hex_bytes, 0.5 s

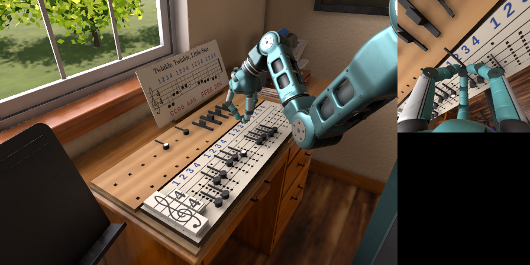R 130 444 794, -1 100 0, 94 1 -34, 14, tips 0 -16 152, 13 8 151, -13 8 151. Base. Camera 528, -2 53 85, 100 3 0

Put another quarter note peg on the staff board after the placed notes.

AE7CDB8288117FF7E4FFB800800800800800800800800800800800800
